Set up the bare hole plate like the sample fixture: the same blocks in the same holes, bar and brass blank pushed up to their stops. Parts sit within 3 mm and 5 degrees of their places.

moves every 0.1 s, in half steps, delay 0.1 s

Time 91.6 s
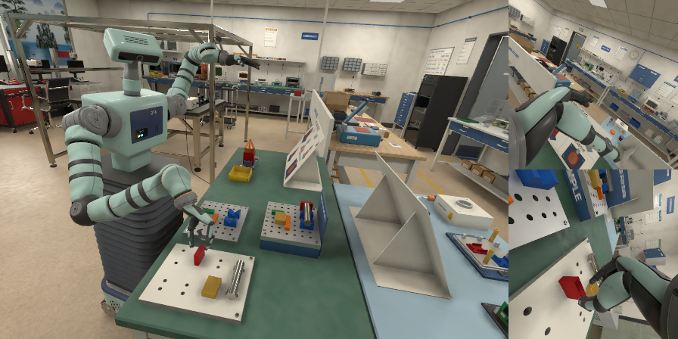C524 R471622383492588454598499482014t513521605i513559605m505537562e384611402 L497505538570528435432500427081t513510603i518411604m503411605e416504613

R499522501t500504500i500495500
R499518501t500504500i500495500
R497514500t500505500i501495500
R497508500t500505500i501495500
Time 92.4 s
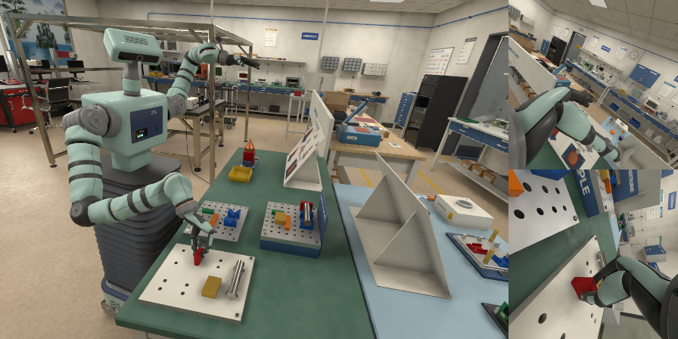C524 R471629383491588454598499479004t513528605i513551606m505537562e383613403 L497505538570528435432500427081t513510603i518411604m503411605e416504613

Rt501512496
Rm500500497
Rm500500497
R497492500
R497484500m500500497
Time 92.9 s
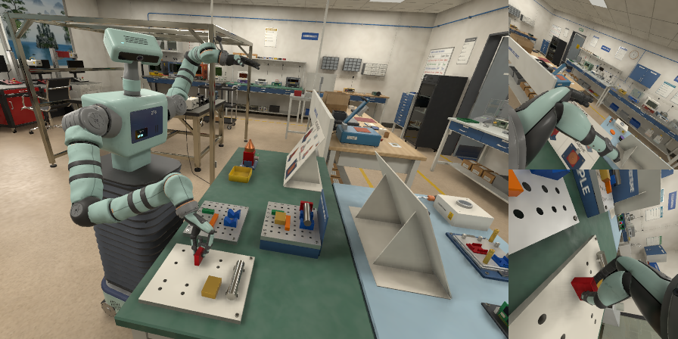C524 R471629383491588454598499479003t513528604i513550605m505537558e383613403 L497505538570528435432500427081t513510603i518411604m503411605e416504613

R499474501
R500466503500498500500
R500454508500484500500m500500498
R501446518500470500500
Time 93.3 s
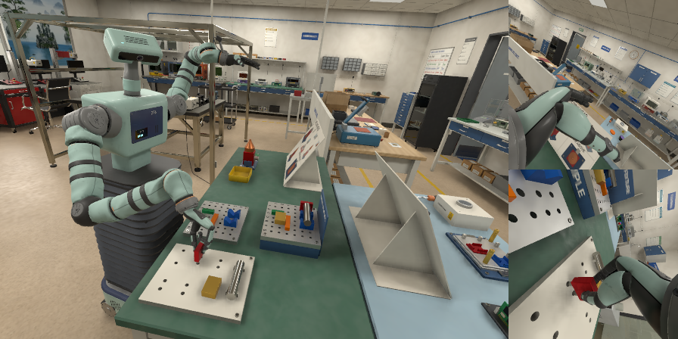C524 R471624383491588454598499480003t513528604i513550605m505537555e385612403 L497505538570528435432500427081t513510603i518411604m503411605e416504613

R506456536500466500500
R510470548500464500500m500501498
R513484556500462500500
R516492559500462500500
